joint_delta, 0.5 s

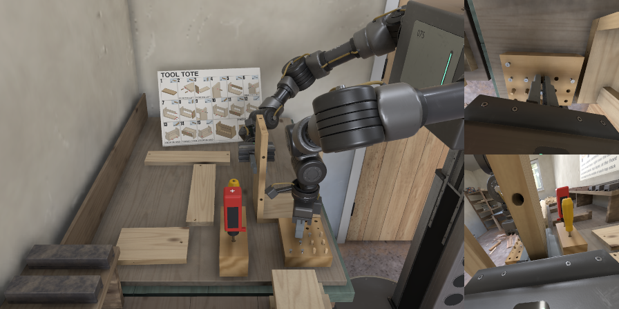R joints 54 32 -92 78 2 44 -125, 530 -21 175, 0 100 0, 100 0 -1, 18. L joints 88 14 -125 105 -56 -11 -15, 438 131 70, 0 0 -100, -25 -97 0, 6. Torso joints 835. Base. Camera 663 853 741, -5 -86 -51, -100 6 1

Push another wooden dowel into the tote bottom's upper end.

R499500501499498501506482 L554502532543464539540494
